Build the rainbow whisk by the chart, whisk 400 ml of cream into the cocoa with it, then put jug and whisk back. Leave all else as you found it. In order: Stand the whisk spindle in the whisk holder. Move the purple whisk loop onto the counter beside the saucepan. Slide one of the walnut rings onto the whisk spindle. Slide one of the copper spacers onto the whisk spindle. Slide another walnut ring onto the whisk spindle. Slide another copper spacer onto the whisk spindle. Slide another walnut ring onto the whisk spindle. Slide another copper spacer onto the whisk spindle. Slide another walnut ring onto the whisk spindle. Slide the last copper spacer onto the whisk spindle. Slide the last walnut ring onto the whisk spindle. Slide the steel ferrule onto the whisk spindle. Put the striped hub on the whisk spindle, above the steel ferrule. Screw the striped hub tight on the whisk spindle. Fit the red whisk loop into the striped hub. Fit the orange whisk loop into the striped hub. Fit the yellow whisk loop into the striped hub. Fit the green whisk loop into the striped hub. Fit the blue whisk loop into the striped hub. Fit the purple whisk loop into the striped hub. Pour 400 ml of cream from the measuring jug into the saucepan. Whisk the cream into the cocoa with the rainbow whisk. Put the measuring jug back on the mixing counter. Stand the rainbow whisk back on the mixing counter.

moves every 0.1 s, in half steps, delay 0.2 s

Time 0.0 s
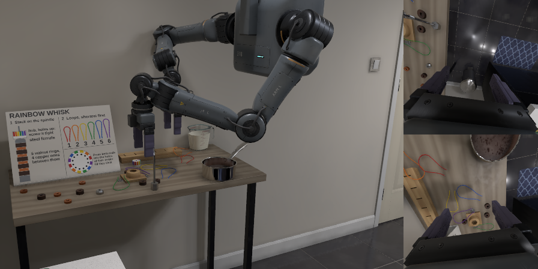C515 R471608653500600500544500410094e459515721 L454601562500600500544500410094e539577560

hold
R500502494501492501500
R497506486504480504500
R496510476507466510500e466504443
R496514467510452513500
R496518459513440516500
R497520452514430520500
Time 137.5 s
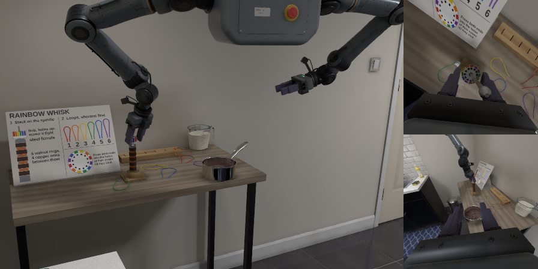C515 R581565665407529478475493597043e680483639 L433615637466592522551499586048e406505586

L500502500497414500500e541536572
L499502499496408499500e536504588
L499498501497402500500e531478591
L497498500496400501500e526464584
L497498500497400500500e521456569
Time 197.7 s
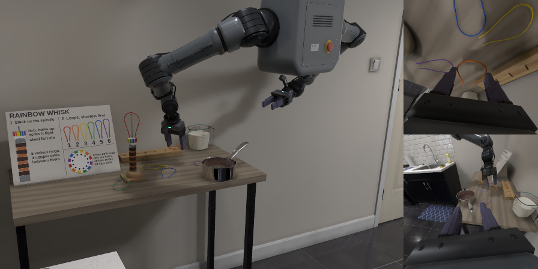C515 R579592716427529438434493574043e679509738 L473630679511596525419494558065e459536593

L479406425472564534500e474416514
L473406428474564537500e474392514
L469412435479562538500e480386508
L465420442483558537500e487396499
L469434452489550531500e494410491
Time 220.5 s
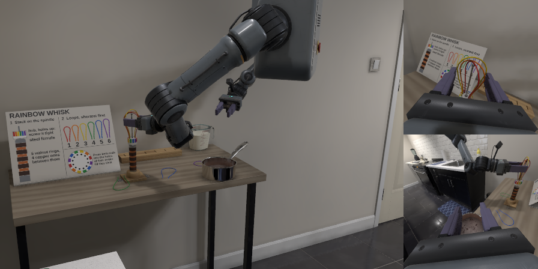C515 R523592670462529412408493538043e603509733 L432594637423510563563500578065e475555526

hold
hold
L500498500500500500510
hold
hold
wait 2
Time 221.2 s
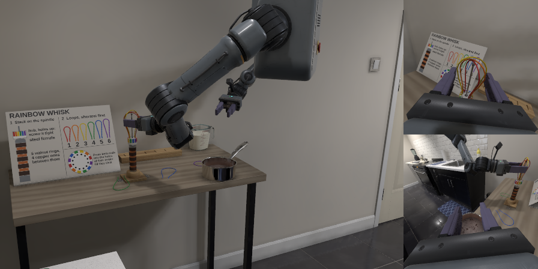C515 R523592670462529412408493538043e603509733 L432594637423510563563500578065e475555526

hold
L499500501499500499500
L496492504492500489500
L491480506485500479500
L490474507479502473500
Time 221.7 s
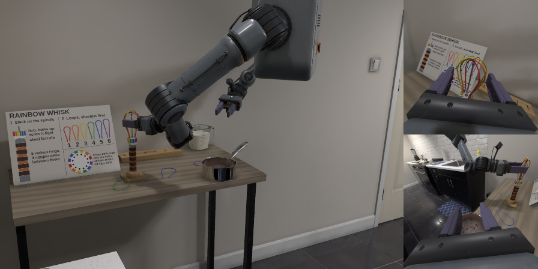C515 R523592670462529412408493538043e603509733 L432594637423513562563500578075e474553525

L493472507478502472500
L494476506482502479500
L497484503486502486500
L500494500
L499498499499500496500
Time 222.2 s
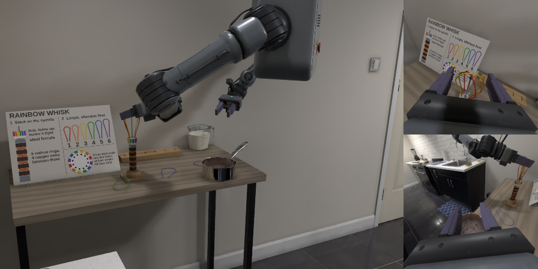C515 R523592669462529412408493538043e603509733 L429587639429539558564500577075e470545519

hold
L501500501500500500478
hold
hold
hold
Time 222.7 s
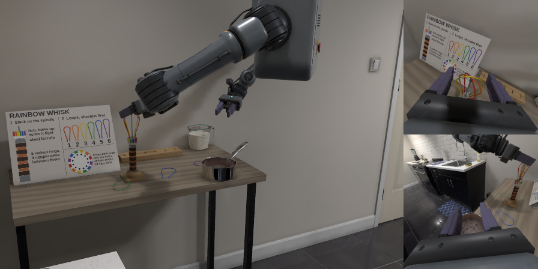C515 R523592669462529412408493538043e603509733 L429586639430542558564500577075e470545519

hold
hold
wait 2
L500508500
L500516500
L501524499
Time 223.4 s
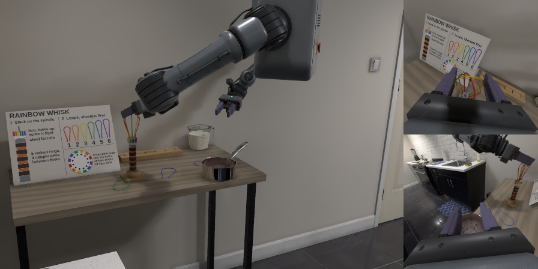C515 R523592669462529412408493538043e603509733 L429587639430542558564500577062e470545519

L503532497
hold
hold
L506520494
L506508494
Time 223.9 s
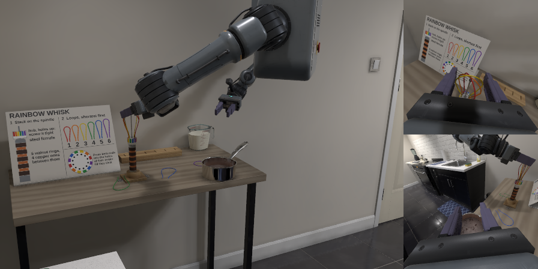C515 R522592670462529412408493538043e603509733 L428587640429540559564499577062e470545520

L506498494
L503488497
L500486500
hold
hold
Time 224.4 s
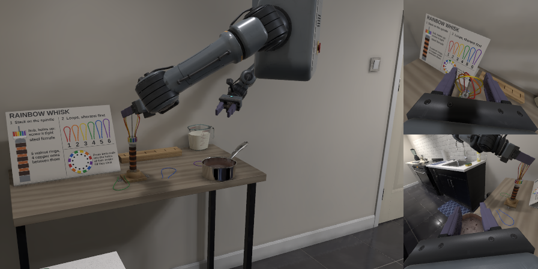C515 R523592669462529412408493538043e603509733 L429585639430542558564500577062e470545519

hold
L500504500
L499510501500500500518
L499508501
L500502500
hold
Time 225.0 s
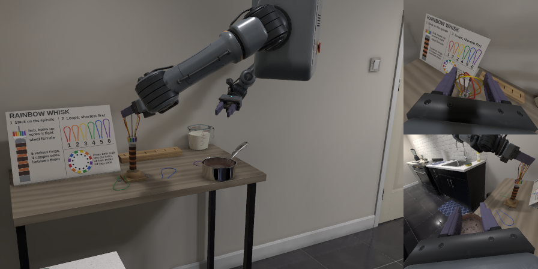C515 R523592669462529412408493538043e603509733 L429587639430543558564500577062e470545519

hold
hold
L504500496
L527490476
L551482455501500499500
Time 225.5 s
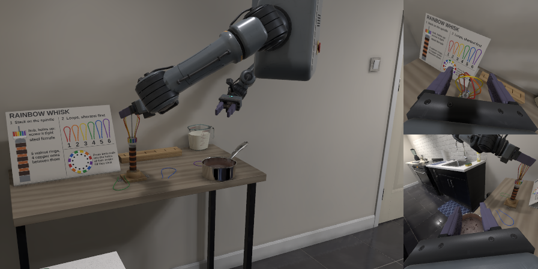C515 R523592670462529412408493538043e603509733 L429587639430542558564500577080e470545519

L560488435509496492500
L551500427518490482500e520494432
L523522435531482469500e529502435
L495542449540478458500
L478554466543474449500
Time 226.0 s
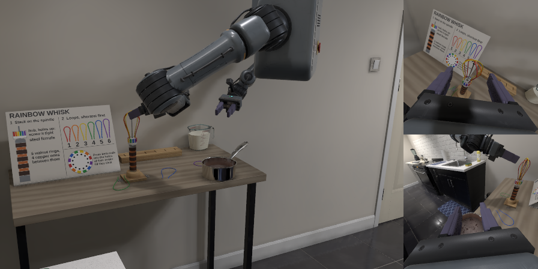C515 R523592669462529412408493538043e603509733 L442585624432544559559485579080e474543503

L469560474541470442500
L468564481538466439500
L466564483534464438500
L470564484531462438500
L475564483529460438500
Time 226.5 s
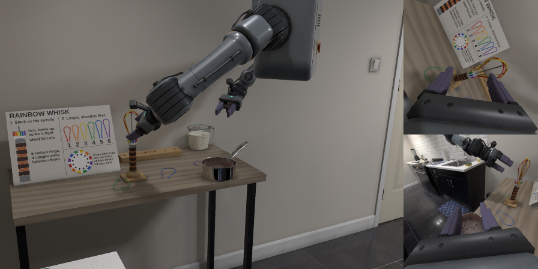C515 R523592669462529412408493538043e603509733 L435601616440555559513435575080e481548497

L482562484526460438500
L485560484523458438500
L489558486522454436500
L493556487519452436500e500520531
L497552492516452439500e497518537
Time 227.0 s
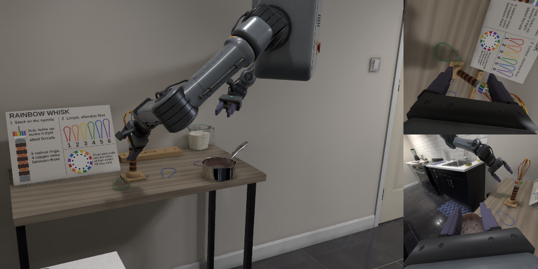C515 R523592669462529412408493538043e603509733 L429618611456572554446431548080e484555502

L500550494513452439500
L504548499510452439500
L506544506509450441460
L503538517507452445460
L501532527504458451460
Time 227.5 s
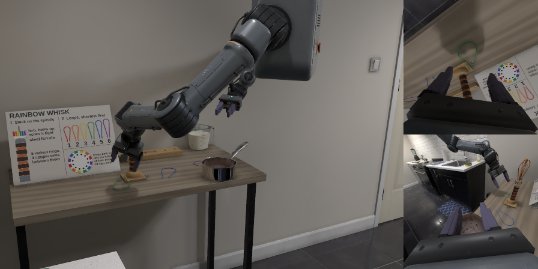C515 R523592669462529412408493538043e603509733 L429632610479584549404474504080e483561514

L498524530502464459500
L498518527500470466464
L498512518500480475500
L499506513500488486500
L499504507500494494500
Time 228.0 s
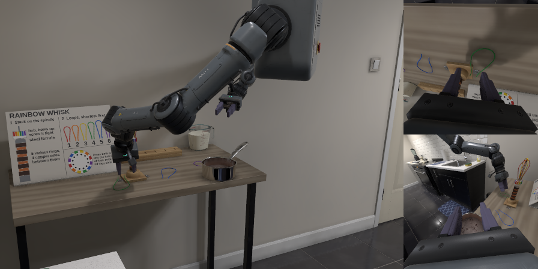C515 R523592670462529412408493538043e603509733 L429640617498588548406515468040e480561532

hold
hold
hold
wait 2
L501520504499500501488
L501540510499498501500
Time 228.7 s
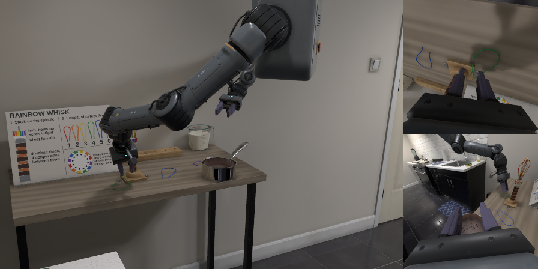C515 R523592669462529412408493538043e603509733 L429640618499588548408519465030e480561534

L503538511
L500528506
L499524504499500501500
L499522504
L500514506
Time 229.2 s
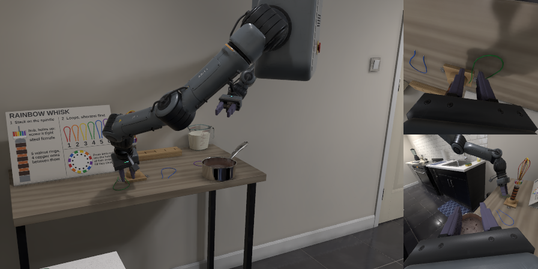C515 R523592669462529412408493538043e603509733 L429649620498588547409518464018e481562540

hold
hold
L501500499500500500482
hold
L500500500
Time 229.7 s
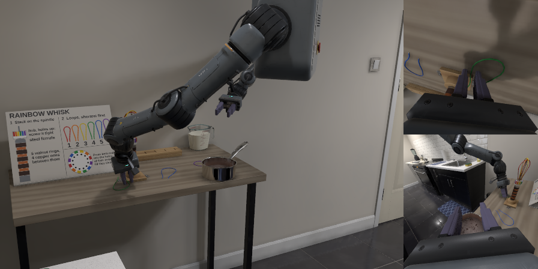C515 R523592669462529412408493538043e603509733 L429651620498588547408517464018e481562541

hold
hold
hold
hold
hold
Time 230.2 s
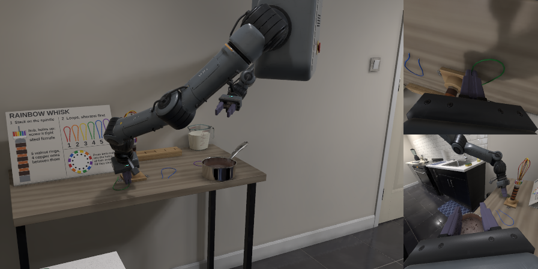C515 R523592669462529412408493538043e603509733 L429651620498588547408517464001e481561541

hold
hold
L500500503
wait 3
L499470499
L496444493
L489456466494500508500
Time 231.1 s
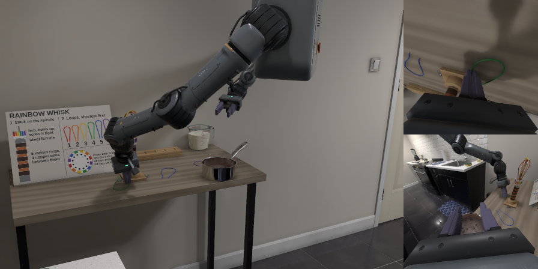C515 R523592670462529412408493538043e603509733 L429649621498588547408517464001e481561540

L488486445490500516500
L489516438490500518500
L489534443491500517500
L492534463494500511500
L494528483
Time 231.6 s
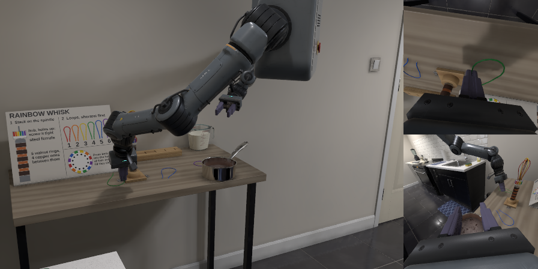C515 R523592669462529412408493538043e603509733 L426647608487591540407503463001e483563526

L497526494499500501500
L501526499
L501516499
hold
hold
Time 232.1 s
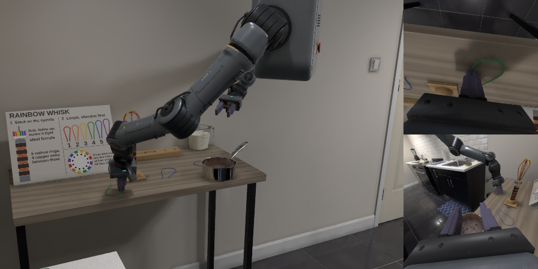C515 R523592670462529412408493538043e603509733 L425653605485591539407500463001e484565526

hold
L499500501500500500515
hold
hold
hold
hold
